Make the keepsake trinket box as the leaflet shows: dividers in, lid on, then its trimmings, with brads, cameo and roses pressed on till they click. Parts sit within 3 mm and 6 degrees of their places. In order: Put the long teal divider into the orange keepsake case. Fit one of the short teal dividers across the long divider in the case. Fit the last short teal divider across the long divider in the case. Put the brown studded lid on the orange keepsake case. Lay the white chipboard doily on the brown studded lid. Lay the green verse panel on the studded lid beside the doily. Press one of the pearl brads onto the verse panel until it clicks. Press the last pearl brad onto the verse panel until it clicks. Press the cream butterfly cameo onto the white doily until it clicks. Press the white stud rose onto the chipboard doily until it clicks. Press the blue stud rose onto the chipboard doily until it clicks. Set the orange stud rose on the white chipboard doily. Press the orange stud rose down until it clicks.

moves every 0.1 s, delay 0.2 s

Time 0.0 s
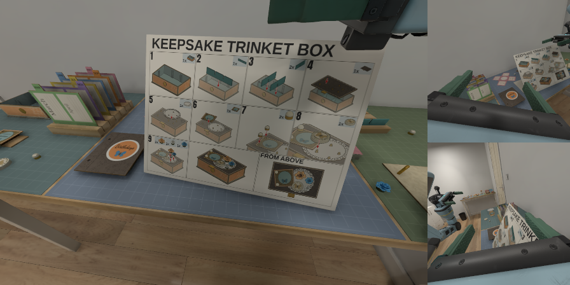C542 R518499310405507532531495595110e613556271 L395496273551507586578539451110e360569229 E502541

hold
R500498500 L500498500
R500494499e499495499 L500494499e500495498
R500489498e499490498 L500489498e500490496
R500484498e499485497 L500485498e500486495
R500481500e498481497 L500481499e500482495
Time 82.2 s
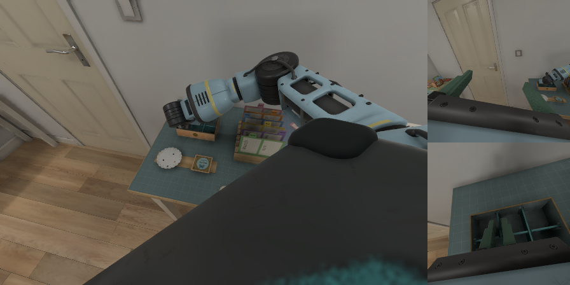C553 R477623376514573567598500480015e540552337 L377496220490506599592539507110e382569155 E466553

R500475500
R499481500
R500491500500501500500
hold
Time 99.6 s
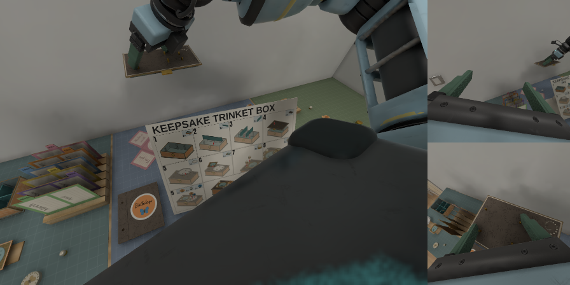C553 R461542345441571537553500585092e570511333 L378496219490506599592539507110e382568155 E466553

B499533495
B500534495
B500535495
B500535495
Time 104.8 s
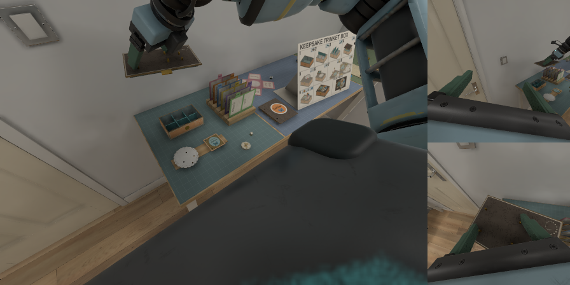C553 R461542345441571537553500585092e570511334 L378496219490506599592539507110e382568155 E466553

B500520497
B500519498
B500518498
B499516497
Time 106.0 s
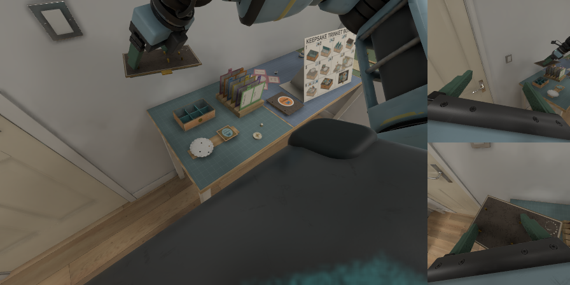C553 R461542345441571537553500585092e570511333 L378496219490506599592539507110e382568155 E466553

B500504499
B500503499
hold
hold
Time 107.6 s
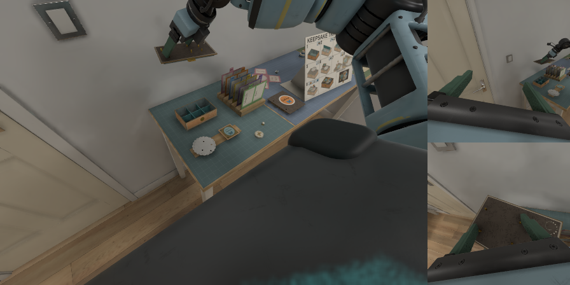C553 R471552381440572534550500587092e576522336 L378496219490506599592539507110e382568155 E466553

R508549514500495499500
R507552511500496499500e500519502
R507552511500497499500
R507552511500497499500
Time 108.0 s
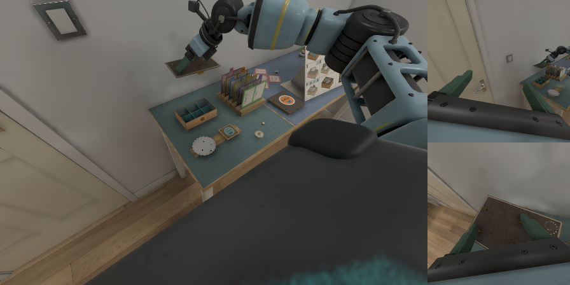C553 R474570390436572527539500592092e577533338 L378495219490506599592539507110e382568155 E466553

R508553511499497499500
R508550511499497499500
R507547510500497499500
R505540508500497499500
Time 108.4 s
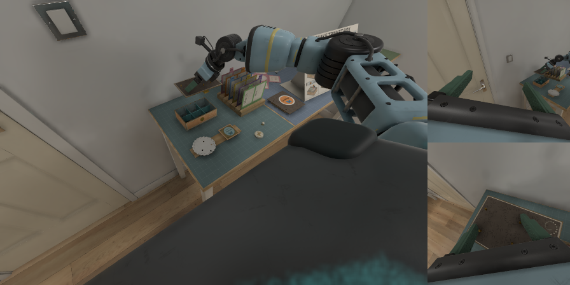C553 R477593395436573523535500594092e575543338 L378496219490506599592539507110e382568155 E466553

R504531506
R503517503
R501506501
hold
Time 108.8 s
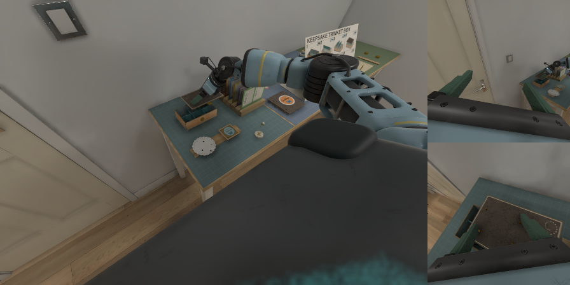C553 R480611399436574520531501595092e571553338 L378496219490506599592539507110e382568155 E466553

hold
R497500495
R494500489500499500500
R492501484
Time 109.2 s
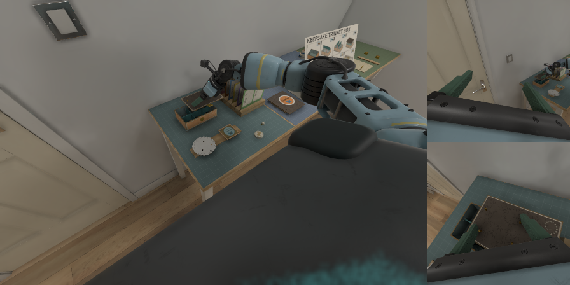C553 R480612399436574521531501595092e571554338 L378496219490506599592539507110e382568155 E466553

R490501482
R489501481499500500500
R489502481e499494501
R491504484e499495501
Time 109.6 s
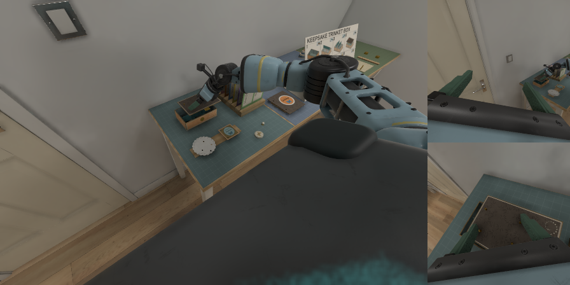C553 R476613392436574520530501595092e572553338 L378496219490506599592539507110e382568155 E466553

R493504489e498498501
R497504494e499500500
R499503497
R500503499
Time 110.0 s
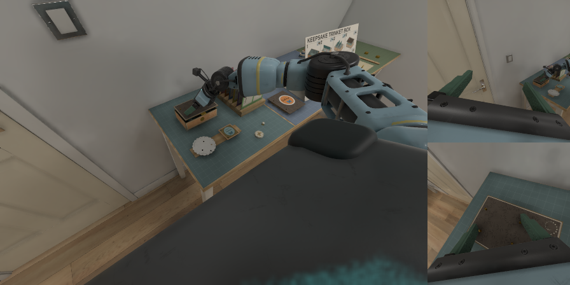C553 R473614386436574519530501595092e572551338 L378495219490506599592539507110e382568155 E466553

hold
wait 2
R500500501
R500501501
R500502500
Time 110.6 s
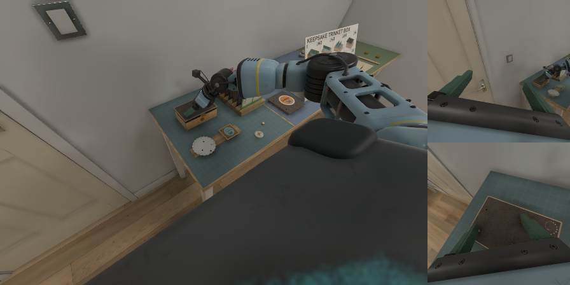C553 R472615386436574519530501595092e571551338 L378496219490506599592539507110e382568155 E466553

R500503500
R500504500
R500504500
R500503500
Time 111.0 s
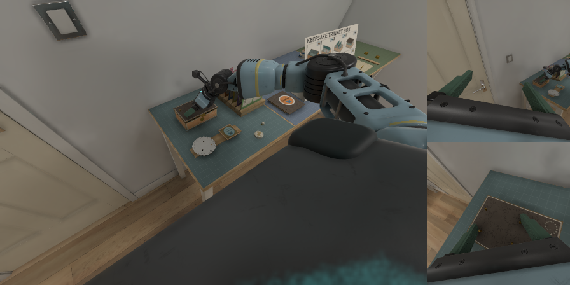C553 R472616386436574519530501595092e571552338 L378496219490506599592539507110e382568155 E466553

R500503500
hold
hold
hold
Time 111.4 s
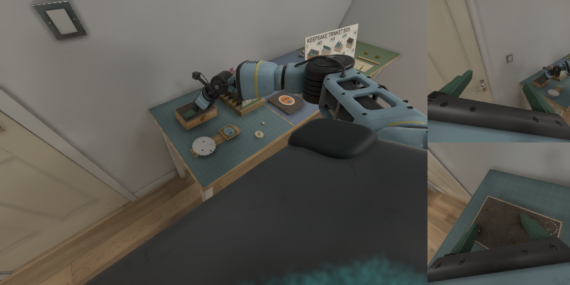C553 R472618386436574519530502595092e571553338 L378496219490506599592539507110e382568155 E466553

R501500500500500500511
hold
R500500500
hold
R500497500
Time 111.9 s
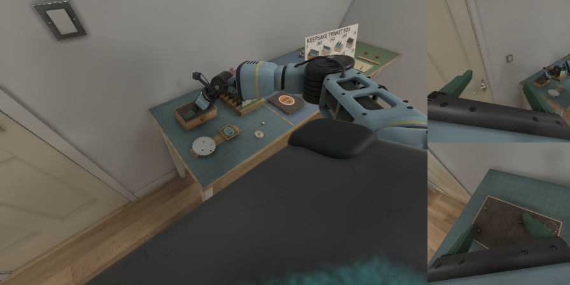C553 R472618386436574519530501595103e571553338 L378496219490506599592539507110e382568155 E466553

R501491500
R503484499
R506479498
R509477497
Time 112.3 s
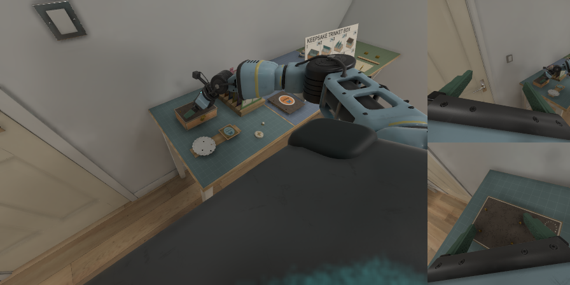C553 R473616386436574519530501595103e571552338 L378496219490506599592539507110e382568155 E466553

R510479496
R508485497
hold
R501499500
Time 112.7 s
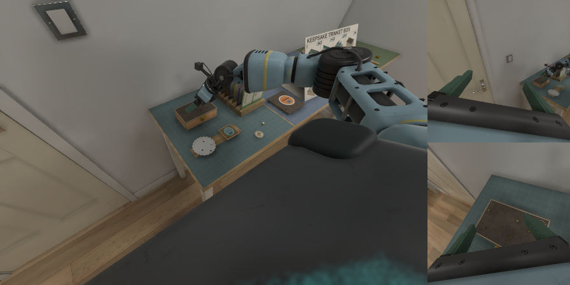C553 R476607385436574520530501595103e577547338 L378496219490506599592539507110e382568155 E466553

hold
hold
R502501493500504500500
R503501485500509499500
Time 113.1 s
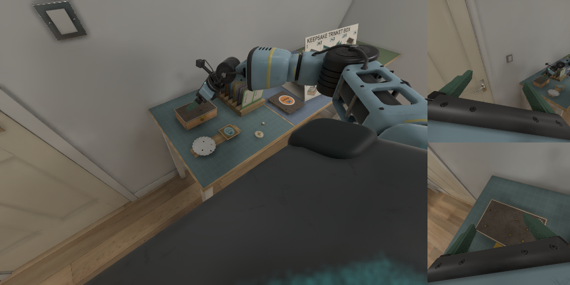C553 R477605385436574519530501595103e578547337 L378496219490506599592539507110e382568155 E466553

R505500477500512499500
R505500473500514499503e511501497
R507500472500516499500
R507499472500517499500
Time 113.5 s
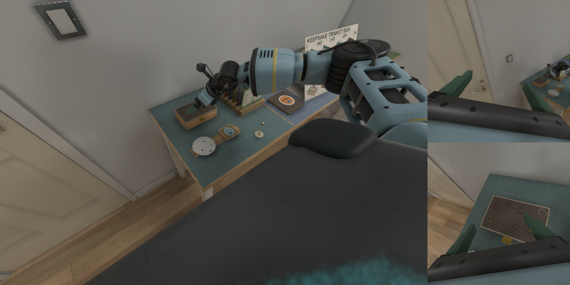C553 R479606377440575528543501590103e581544337 L378496219490506599592539507110e382568155 E466553

R507497472500517500500
R507498472500517500504
R508501471500518500500
R507504471499518500500e490505503
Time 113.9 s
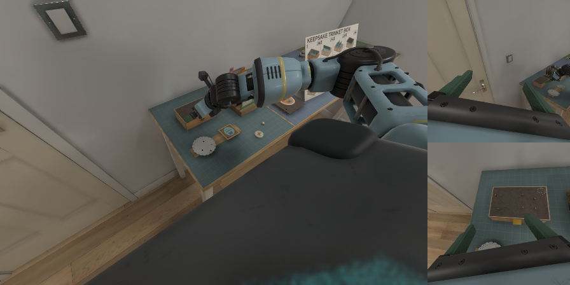C553 R482605365450575543564500577110e585546336 L378496219490506599592539507110e382568155 E466553

R508508471499517500500
R508509471499517500500
R508512470499517499500
R508513471499517499500
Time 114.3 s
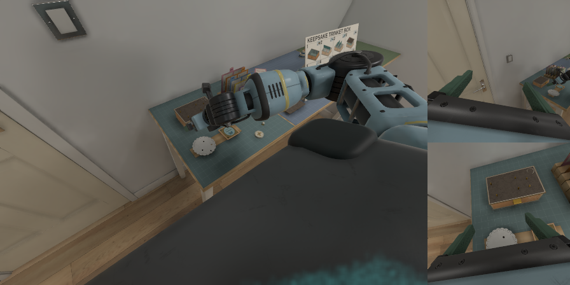C553 R486607352463576554582500557110e582549336 L378495219490506599592539507110e382568155 E466553

R508514471500517500500e475514503
R508513472500516500500
R507511477499513499500
R506509482499511499500
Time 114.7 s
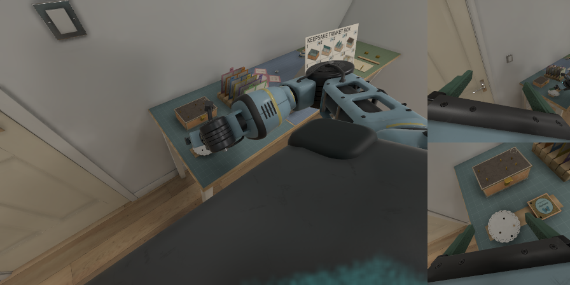C553 R490612339477576561594500535110e572556338 L378495219490506599592539507110e382568155 E466553

R503505490
R501502496500502500500
hold
hold
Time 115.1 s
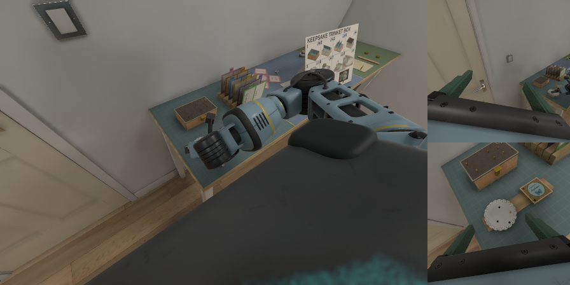C553 R492615333486576563597500522110e565561337 L378495219490506599592539507110e382568155 E466553

R499506508
R498513515500499500500
R497518519
R496520520499498500500
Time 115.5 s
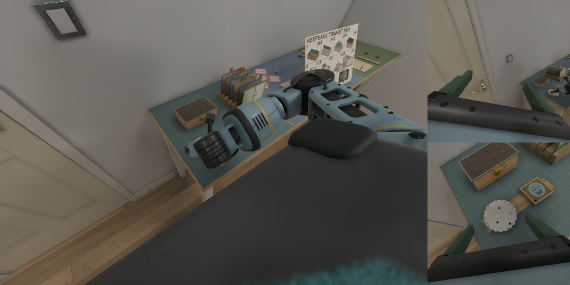C553 R491617335486576563597500522110e565561337 L378495219490506599592539507110e382568155 E466553

R497520518
R498517514e501502499
R499513508e499501500
R499509504
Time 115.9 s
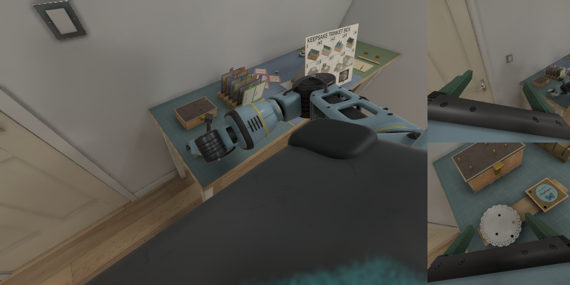C553 R490626343485577562597500524110e568563337 L378495219490506599592539507110e382568155 E466553

hold
R500501500
hold
hold
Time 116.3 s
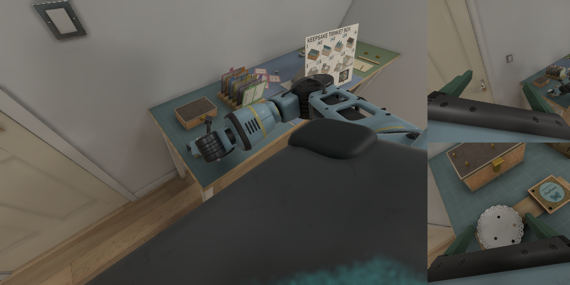C553 R490629345485577562597500524110e567564336 L378495219490506599592539507110e382568155 E466553

R500500500500500500485
hold
hold
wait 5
R500498500
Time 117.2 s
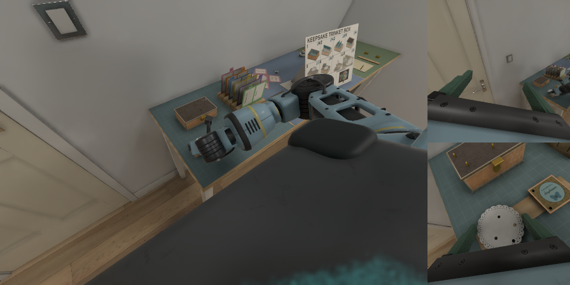C553 R490629345485577562597500524098e567564336 L378495219490506599592539507110e382568155 E466553

R500494500
R500489500
R500486500
R500485500
R499485500
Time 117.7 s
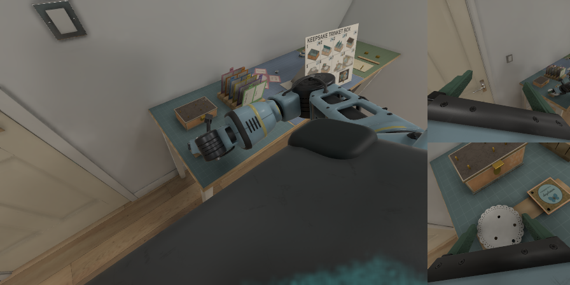C553 R490626345485577562597500524098e568563337 L378495219490506599592539507110e382568155 E466553

R500489500
R500495500
hold
hold
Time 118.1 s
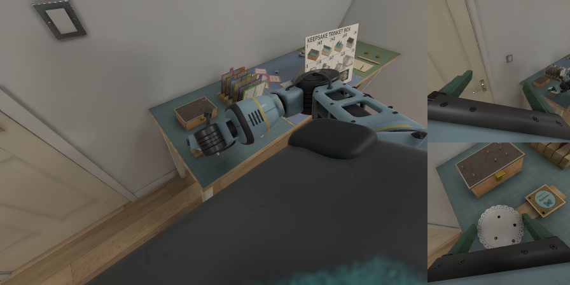C553 R490620344485577562597500524098e568560337 L378495219490506599592539507110e382568155 E466553

hold
R499489505500498500500
R498477511500495500500e509483502
R497467517500494500500e512476502
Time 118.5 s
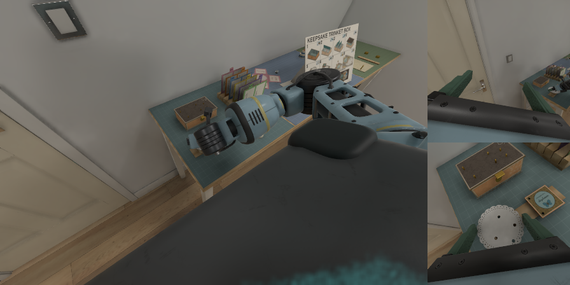C553 R490620345484577562597500525098e568560337 L378495219490506599592539507110e382568155 E466553

R496462520500492500500e515476501
R496462525500490500500e517477500
R495465529500489500500
R494471534500487500500
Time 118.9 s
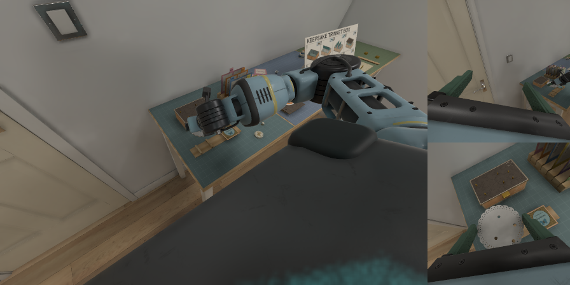C553 R488605353478577560594500535098e573552338 L378496219490506599592539507110e382568155 E466553

R494480539500485500500
R494492542500484500500
R493502542500483501500
R494514540500483500500e502502499
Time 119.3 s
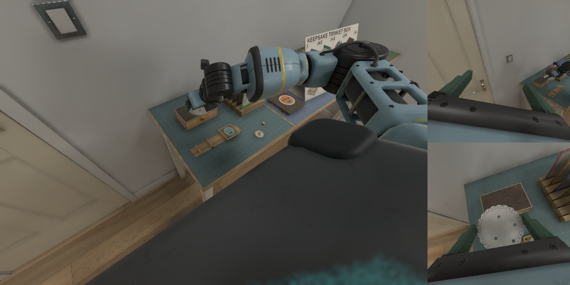C553 R485594368466577554584500554098e580545337 L378495219490506599592539507110e382568155 E466553

R495524537501485500500e495505501
R495531532501487500500
R496536527500488500500
R496531522500490500500
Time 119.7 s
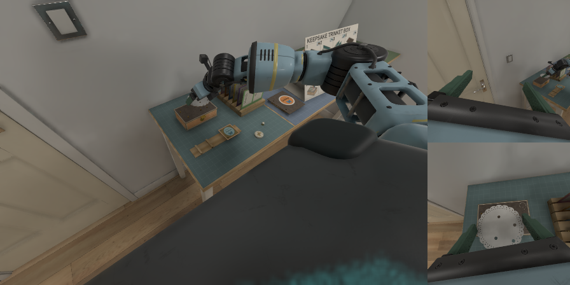C553 R482601385454577545570500572098e580546337 L378496219490506599592539507110e382568155 E466553

R498526516501493500500
R499515508501496500500
R500506503
hold
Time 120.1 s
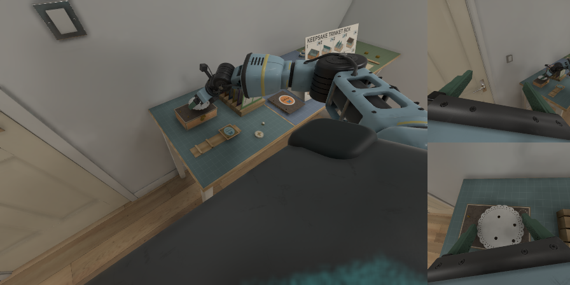C553 R481613394449577538560500580098e576551338 L378496219490506599592539507110e382568155 E466553

hold
R499503499
R499505498499500500500
R498506498
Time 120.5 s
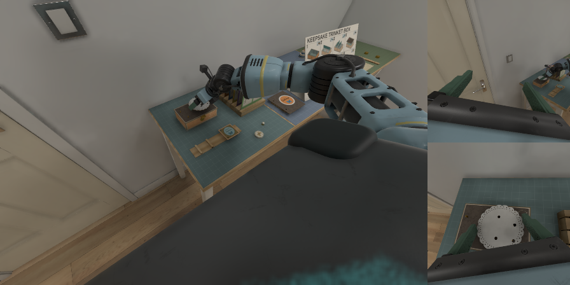C553 R481614394448577538559500581098e575552338 L378495219490506599592539507110e382568155 E466553

R498506499
R499506500
R500505500
R500504500
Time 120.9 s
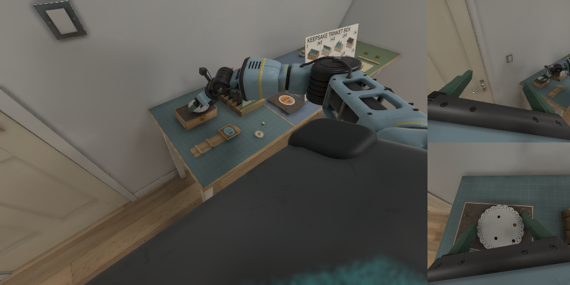C553 R480617393448577537559501581098e574553338 L378496219490506599592539507110e382568155 E466553

R500503500
R501502500
hold
hold
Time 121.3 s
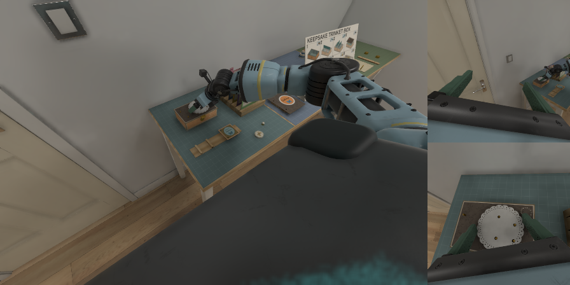C553 R480618393448577537559501581098e574554338 L378496219490506599592539507110e382568155 E466553

hold
hold
R500500500500499500508
hold
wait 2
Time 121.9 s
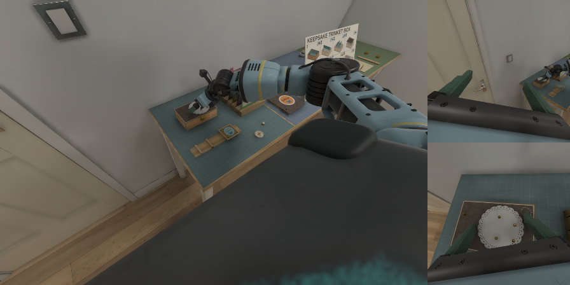C553 R480618393448577537559501581105e574554338 L378496219490506599592539507110e382568155 E466553

R500497500
R500490499
R502482498
R505477496e509486500
R507475495
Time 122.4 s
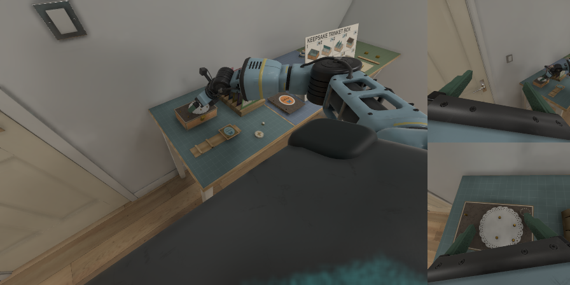C553 R480615393448577537559500581106e574553338 L378496219490506599592539507110e382568155 E466553

R509477494
R507484494499500500500
R504493497
hold
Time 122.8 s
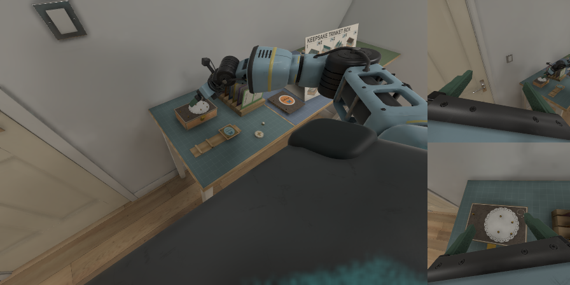C553 R484605391448577537559500581106e579548337 L378495219490506599592539507110e382568155 E466553

hold
hold
R508499493503502502500
R517499484505505505493
R525499476507506508500
